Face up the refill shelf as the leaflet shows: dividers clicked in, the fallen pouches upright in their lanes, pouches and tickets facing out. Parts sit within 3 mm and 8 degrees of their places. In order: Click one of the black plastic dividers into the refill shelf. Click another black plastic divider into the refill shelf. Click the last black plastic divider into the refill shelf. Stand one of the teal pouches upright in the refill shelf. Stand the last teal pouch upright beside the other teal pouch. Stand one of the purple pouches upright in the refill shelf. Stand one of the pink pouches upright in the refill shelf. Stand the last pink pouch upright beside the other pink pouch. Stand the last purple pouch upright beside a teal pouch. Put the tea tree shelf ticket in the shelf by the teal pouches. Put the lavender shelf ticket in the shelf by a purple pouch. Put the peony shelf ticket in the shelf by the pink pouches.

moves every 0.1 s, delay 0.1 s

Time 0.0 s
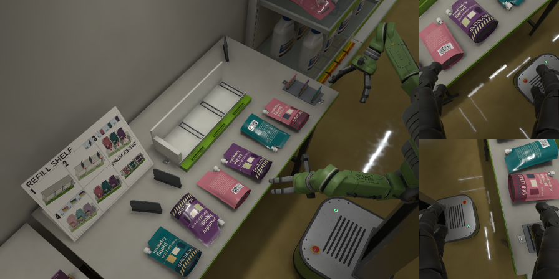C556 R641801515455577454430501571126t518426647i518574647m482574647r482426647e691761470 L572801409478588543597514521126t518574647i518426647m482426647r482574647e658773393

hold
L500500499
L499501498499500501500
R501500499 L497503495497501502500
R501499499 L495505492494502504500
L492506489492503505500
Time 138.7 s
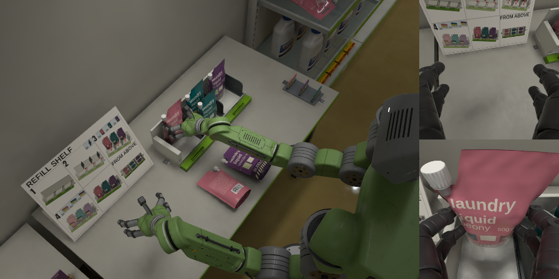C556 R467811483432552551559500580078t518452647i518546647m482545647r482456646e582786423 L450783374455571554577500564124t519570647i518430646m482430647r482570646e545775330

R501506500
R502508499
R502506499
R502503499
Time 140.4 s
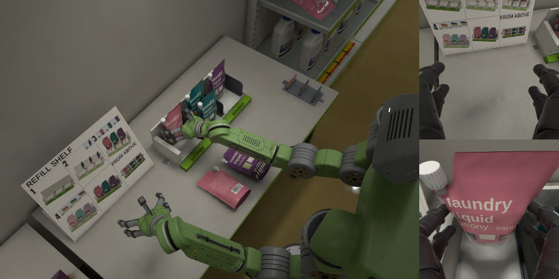C556 R467815483431552551559500580107t518438647i518561646m482561647r482439647e582787423 L450783374455571554577500564124t519570647i518430646m482430647r482570646e545775330

R503498499
R509494495
R515489490
R518485488
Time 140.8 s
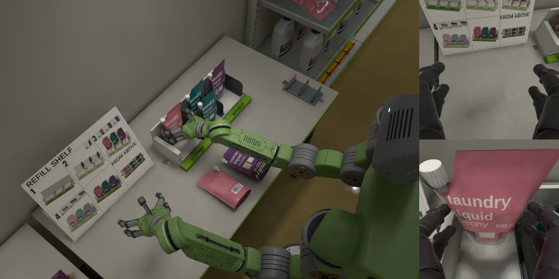C556 R468814482431552550559500580107t518439647i518561647m482561647r482439647e583788423 L449783374455571554577500564124t519570647i518430646m482430647r482570646e545775330

R519483487
R520479486
R520477486
R518479488
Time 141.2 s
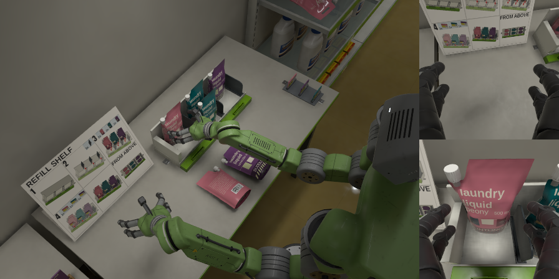C556 R474809477431552550559500580107t518439647i518561647m482561647r482439647e590790419 L450783374455571554577500564124t519570647i518430646m482430647r482570646e545775330

R514483491
R508490495
hold
hold
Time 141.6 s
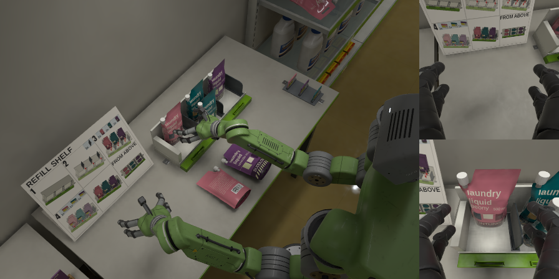C556 R481800472431552550559500580107t518439647i518561647m482561647r482439647e594790417 L450783374455571554577500564124t519570647i518430646m482430647r482570646e545775330

hold
hold
hold
R502499500
R503500501
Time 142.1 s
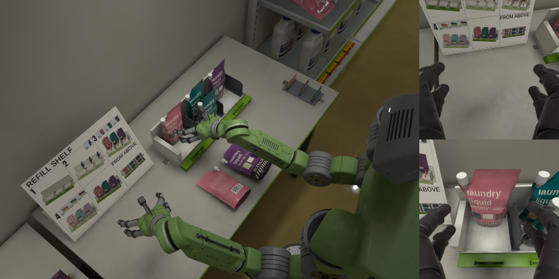C556 R481801472431552551559500580107t518439647i518561647m482561647r482439647e594790417 L450783374455571554577500564124t519570647i518430646m482430647r482570646e545775330

hold
hold
hold
R512494495
